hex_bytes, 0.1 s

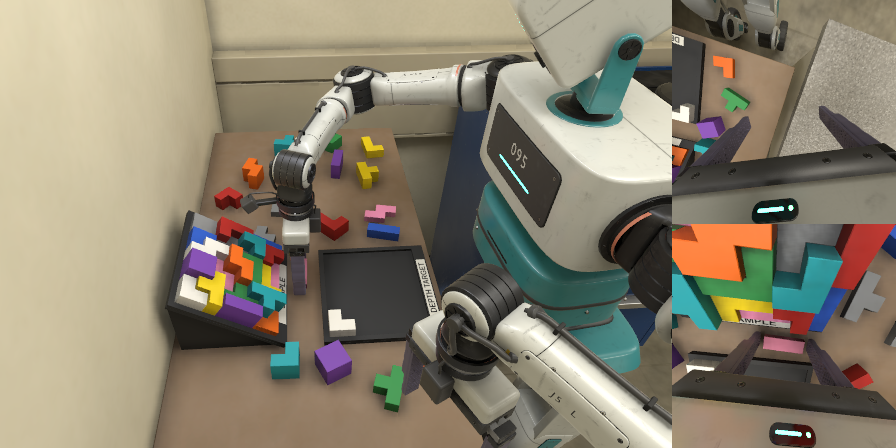R -68 764 697, 0 100 0, -4 0 100, 86. L 146 640 309, 0 100 0, 50 0 -87, 128. Base. Camera 778, 1 67 74, 100 -1 0

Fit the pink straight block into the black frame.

80080080080080080083A800800800800800800000800800800
